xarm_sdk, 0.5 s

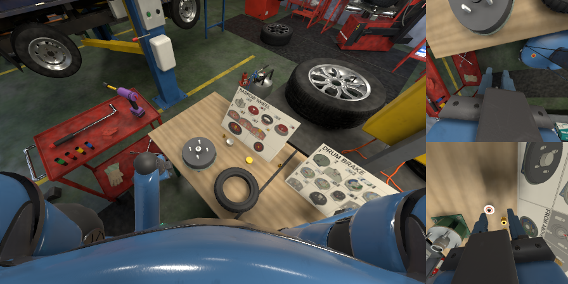R 174 -547 89, -4 3 -100, 73 -68 -5, 45. L 355 221 219, 26 -1 -97, -90 -36 -23, 23. Base. Camera 99 3 892, 53 2 -85, 3 -100 0
right.set_servo_cartesian([173.6, -547.0, 89.1, -177.2, 0.5, 47.2])
right.set_gripper_position(411)
left.set_servo_cartesian([354.6, 220.6, 218.9, -166.4, -5.9, -69.4])
left.set_gripper_position(209)
base.move(0.0, 0.0, 0.0)

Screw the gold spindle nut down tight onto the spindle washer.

right.set_servo_cartesian([116.3, -627.0, 76.9, -178.5, 0.4, 51.5])
left.set_servo_cartesian([354.6, 220.3, 219.0, -166.4, -5.8, -69.4])
base.move(0.2, 0.0, 0.0)
